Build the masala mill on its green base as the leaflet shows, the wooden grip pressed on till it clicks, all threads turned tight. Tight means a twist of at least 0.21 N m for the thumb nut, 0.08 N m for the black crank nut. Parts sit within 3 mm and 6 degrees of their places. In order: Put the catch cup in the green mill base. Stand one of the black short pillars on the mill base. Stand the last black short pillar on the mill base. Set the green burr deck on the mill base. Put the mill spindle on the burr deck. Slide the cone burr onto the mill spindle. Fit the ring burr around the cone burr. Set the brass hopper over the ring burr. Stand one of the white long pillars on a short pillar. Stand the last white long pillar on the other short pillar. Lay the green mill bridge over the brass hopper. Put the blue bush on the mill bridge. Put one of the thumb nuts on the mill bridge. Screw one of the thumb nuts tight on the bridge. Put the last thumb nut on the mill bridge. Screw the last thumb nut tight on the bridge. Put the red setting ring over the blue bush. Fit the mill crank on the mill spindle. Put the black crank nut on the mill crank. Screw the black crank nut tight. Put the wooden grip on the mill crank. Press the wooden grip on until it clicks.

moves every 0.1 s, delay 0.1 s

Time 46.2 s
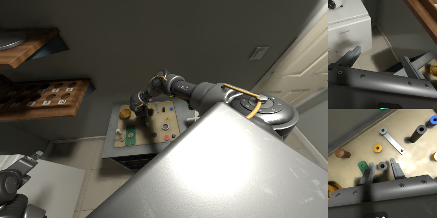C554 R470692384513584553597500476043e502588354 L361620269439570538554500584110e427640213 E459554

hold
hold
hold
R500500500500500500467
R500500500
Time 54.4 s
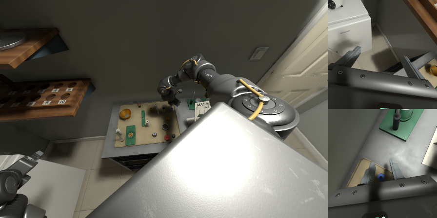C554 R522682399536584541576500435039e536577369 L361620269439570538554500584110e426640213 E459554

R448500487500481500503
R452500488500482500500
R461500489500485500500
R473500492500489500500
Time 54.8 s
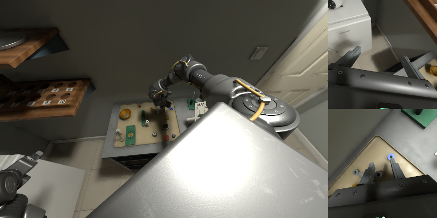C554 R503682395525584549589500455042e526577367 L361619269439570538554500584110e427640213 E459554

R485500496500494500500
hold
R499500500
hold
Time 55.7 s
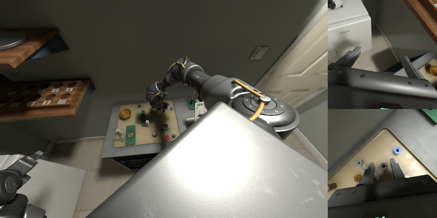C554 R500685394522584550592500460042e523579366 L361619269439570538554500584110e427640213 E459554

R500517500e502517494
R500518499
R500514500
R499509500
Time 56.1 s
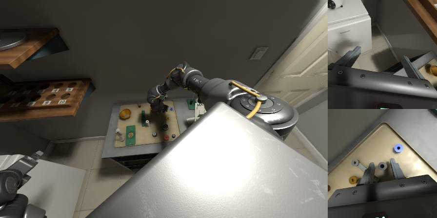C554 R500691393522584550592500460042e523585364 L361620269439570538554500584110e427641213 E459554

R500504500
hold
hold
R500500500500500500468
hold
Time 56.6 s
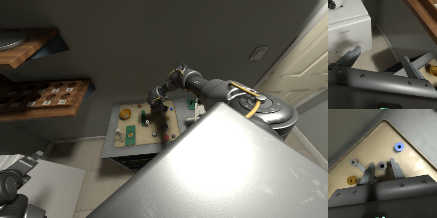C554 R500693393522584550592500460042e523586364 L361620269439570538554500584110e427641213 E459554

hold
hold
hold
hold
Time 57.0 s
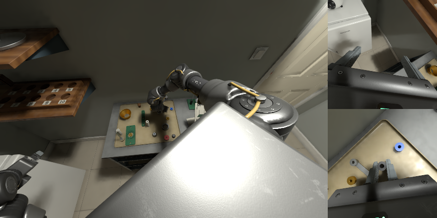C554 R499693393522584550592500460020e523586364 L361620269439570538554500584110e427641213 E459554

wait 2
R500493500
R502485500
R507471502500501500500
R514461503500503500500
R526456506500505500500
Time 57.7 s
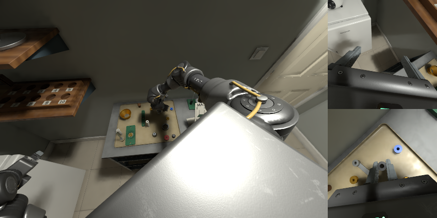C554 R501685394522584550591500459020e528579367 L361620269439570538554500584110e427641213 E459554

R538458507500507500500
R545462509500508500500
R549465510500509499500e541471509
R550468510500509499500
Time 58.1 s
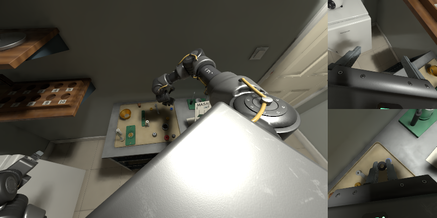C554 R516669397526584548587501451020e544568372 L361620269439570538554500584110e427641213 E459554

R552469510500510499500
R553472510500510500500
R555475511500509500500
R556480511499509500500
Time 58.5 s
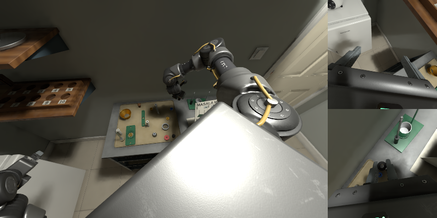C554 R537657401532584544580501440020e563559371 L361620269439570538554500584110e427640213 E459554

R557483511500509500500
R557486511500509500500
R558488511500509499500e543491485
R558491512500510499500e537492485
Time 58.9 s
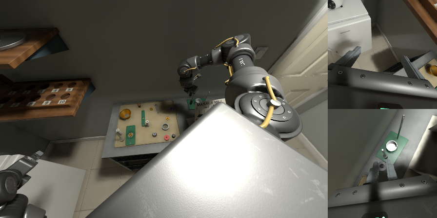C554 R559650405537584539572500431020e582555366 L361620269439570538554500584110e427640213 E459554

R558493512501509500500e535494482
R555495511501508500500
R550496509500508500500
R537498507500506500500
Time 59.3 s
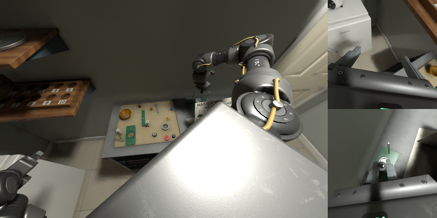C554 R581648410542584534563500422020e595553359 L361620269439569538554500584110e427641212 E459554

R523498505500504500500
R511499502
hold
hold
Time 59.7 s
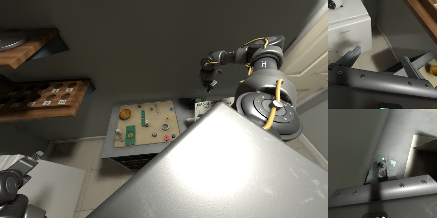C554 R590648411544584532559500419020e598553357 L361620269439570538554500584110e427641212 E459554

hold
hold
R503500503
R507501506
R512502509
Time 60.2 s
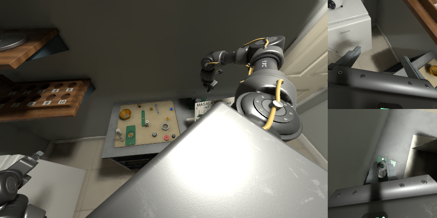C554 R591648412544584532559500419020e598554357 L361620269439570538554500584110e427641213 E459554

R514503510501500500500
R510505507
R504508503
R500509500
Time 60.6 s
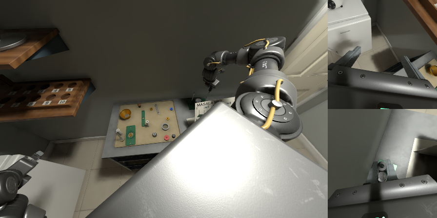C554 R595650415544584532559501419020e598554357 L360620269439569538554500584110e426641212 E459554

R499510499
R500514499
R500519500
R500523500
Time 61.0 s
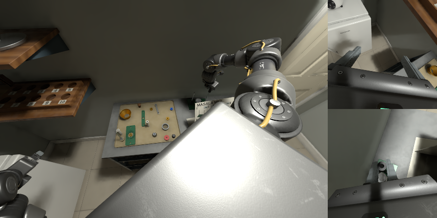C554 R596655415544584533559501419020e596556358 L361620269439570538554500584110e427641213 E459554

R500525500
R500526500
R500527500
R500527499
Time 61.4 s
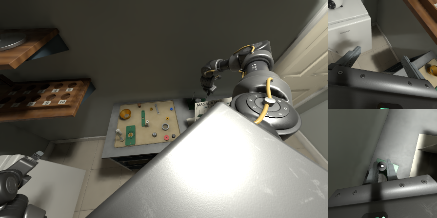C554 R596665415544584532559500419020e591561361 L361620269439570538554500584110e427641212 E459554

R500527499
R499527499
R500527500
R500526500
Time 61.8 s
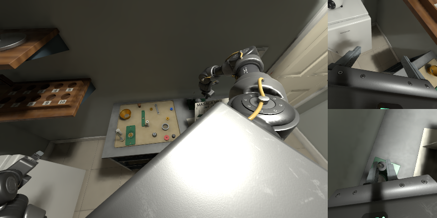C554 R595676415544584532559500419020e586568362 L361620269439570538554500584110e427641212 E459554

R499526500
R499525499
R500523499
R500517500
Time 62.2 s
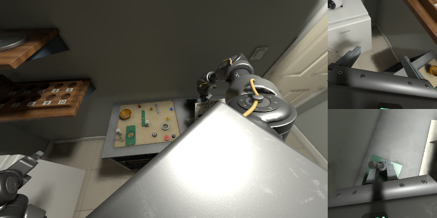C554 R595686415544584532559500419020e580576363 L361620269439570538554500584110e427641212 E459554

R500511500
R500505500
hold
hold
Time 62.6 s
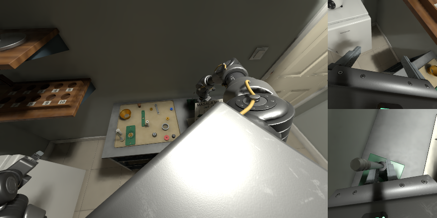C554 R596690415544584533559501419020e579578363 L361620269439570538554500584110e427641213 E459554

hold
R499500500500500500514
hold
hold
hold
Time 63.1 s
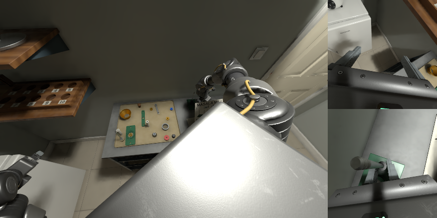C554 R595690415544584533559501419034e578579363 L361620269439570538554500584110e427641212 E459554

R500499499
R499494498
R498486498
R494471496
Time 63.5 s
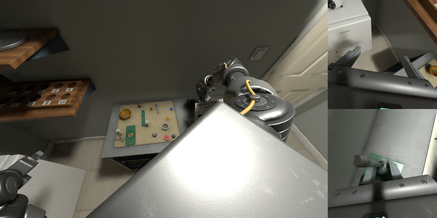C554 R595688415544584533559501419034e580576363 L361620269439570538554500584110e427641212 E459554

R490460492499499500500
R483451489
R478450487499498501503
R470453484499496502500
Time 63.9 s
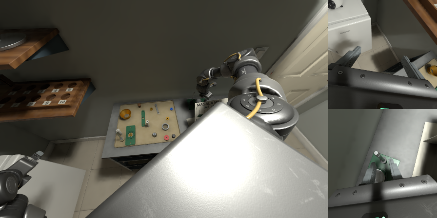C554 R589671411543584533560501420034e589564362 L361620269439569538554500584110e426641212 E459554

R463458481498494502505
R456467478497493502500e500483503
R451475477497492503504
R448486475496491503500
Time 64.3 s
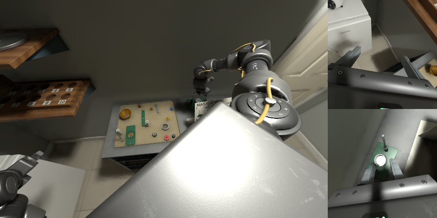C554 R570656402535587534569501427043e591557361 L361620269439570538554500584110e426641213 E459554

R446493474496490503503
R444501474495489504500
R445506474495489504504
R445509474495489503500e465506514
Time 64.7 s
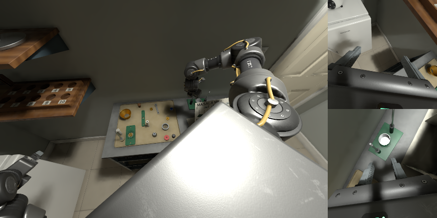C554 R551656393527590534578501437050e582558366 L361620269439570538554500584110e427640213 E459554

R445509474495489503503e460506513
R445509474495489503500e461506512
R445509473494489503504e460507510
R445510473494489503500e459509508
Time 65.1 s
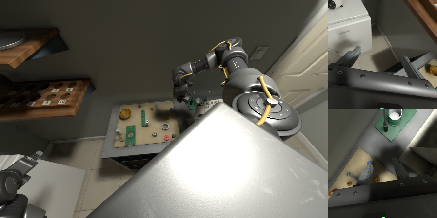C554 R530659382518593531586500449057e566561371 L361620269439570538554500584110e427640213 E459554

R445509474495489503503e458510506
R446509474495489503500e458509504
R446510474494489503504e457508502
R446509474494489502500
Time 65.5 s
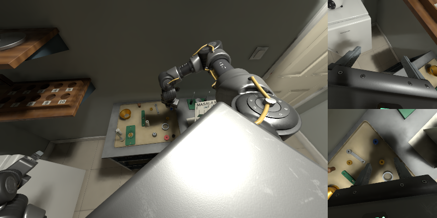C554 R508663372510596526593500463064e548564372 L361620269439570538554500584110e426640213 E459554

R447509474494489502503
R446509473494489502500
R447509473494489502504
R446509473495489502500
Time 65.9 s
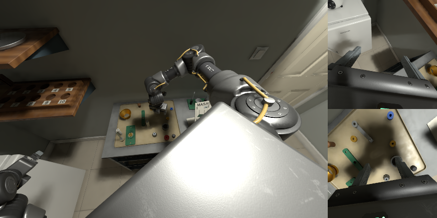C554 R486667362505598519597500478071e531569370 L361619269439570538554500584110e427640213 E459554

R446509473495489502503
R447509473494489501500e454507485
R447509473494489501504
R446508474494489501500
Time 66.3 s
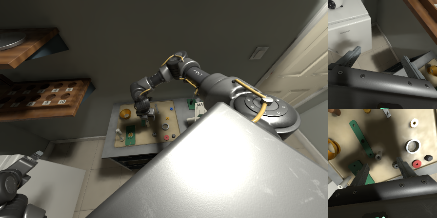C554 R465671351501599512600500493078e513572365 L361620269439569538554500584110e427641213 E459554

R448509473494489500503
R447508473494489500500
R449510474494490500500
R454516477495491500500
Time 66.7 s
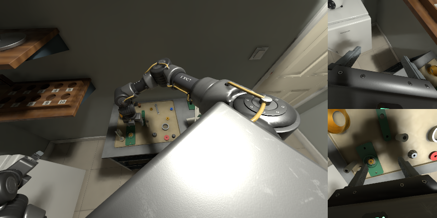C554 R444675341500600504600500508081e495576354 L361620269439570538554500584110e427641213 E459554

R464521482496492500500
R479522489
R492518496500498501503
R499515500500500501500
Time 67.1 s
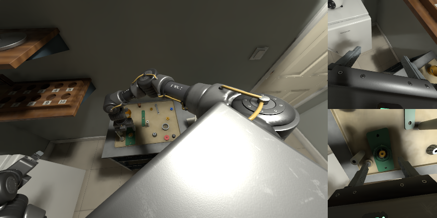C554 R434682336500600500599500515081e486582345 L361620269439570538554500584110e427641213 E459554

R501514501
R501518501
R500522499
R500521499
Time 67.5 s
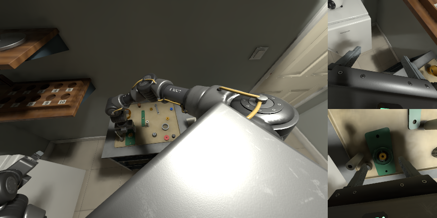C554 R434690336500600500599500515084e485586342 L361620269439570538554500584110e427641213 E459554

R499514500
R501507501
hold
hold
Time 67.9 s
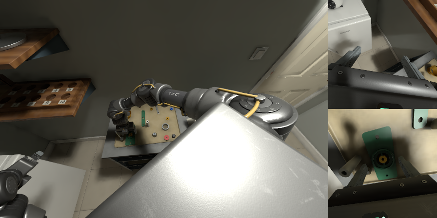C554 R434693336500600500599500515084e484589340 L361620269439570538554500584110e427641213 E459554

hold
hold
R500503500
R501508500
R501514500
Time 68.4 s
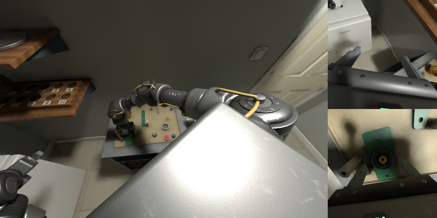C554 R434695336500600500599500515084e484590339 L361620269439570538554500584110e427641213 E459554

R501516500
R500515500
R500511500
hold
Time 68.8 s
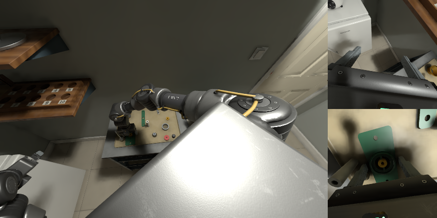C554 R435701336500600500599500515084e483593335 L361620269439570538554500584110e427641213 E459554

hold
hold
R500500501500500500476
hold
R500500500
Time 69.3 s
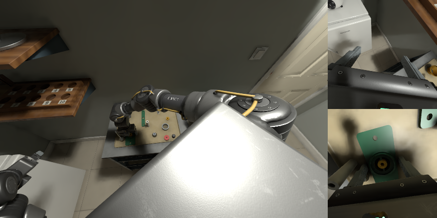C554 R434701336500600500599500515073e483594335 L361620269439570538554500584110e427641213 E459554

hold
hold
hold
R500493499
R501485500
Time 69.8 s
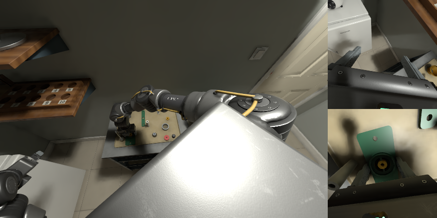C554 R435701336500600500599500515071e483593335 L361620269439570538554500584110e427641213 E459554

R506470504500502500500e509477525
R515460509500505500500
R529456515500509500500
R540462521500513500500
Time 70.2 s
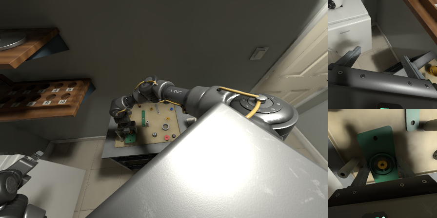C554 R440688339500600500600500509071e491584348 L361620269439570538554500584110e427641213 E459554

R548468526500516500500
R549473527500517499500
R549475527500517499500
R549476525500517500500
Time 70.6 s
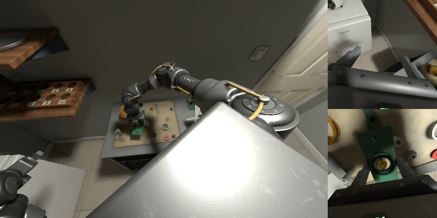C554 R461676350500600500599500483071e510578362 L361620269439570538554500584110e427641212 E459554

R550475526500517500500
R550475526500517500500e553480520
R551476527499517500500
R549478526499516500500
